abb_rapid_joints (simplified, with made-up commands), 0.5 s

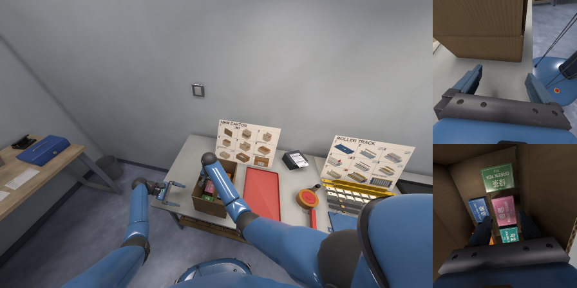R joints -20 22 82 0 -104 46, 536 -50 109, 0 0 -100, 44 90 0, 59. L joints 12 18 65 52 -103 51, 502 129 82, -13 -81 -57, -89 35 -29, 94. Torso joints 774. Base. Camera 110 -13 881, 69 -12 -72, -17 -99 0
T_ROB_R: MoveAbsJ [-19.9,21.6,82.0,0.1,-103.6,46.1], v10, fine, tool0;
T_ROB_R: g_MoveTo 59.1;
T_ROB_L: MoveAbsJ [11.7,18.4,64.7,51.7,-102.7,51.1], v10, fine, tool0;
T_ROB_L: g_MoveTo 93.6;
Set_torso [774.1];
Set_base [0.0,0.0,0.0];

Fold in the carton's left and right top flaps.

T_ROB_R: MoveAbsJ [-19.0,20.9,95.5,0.1,-113.1,45.2], v150, fine, tool0;
T_ROB_L: MoveAbsJ [8.1,18.6,70.8,43.7,-107.5,18.5], v80, fine, tool0;
Set_base [0.0,-0.1,0.0];
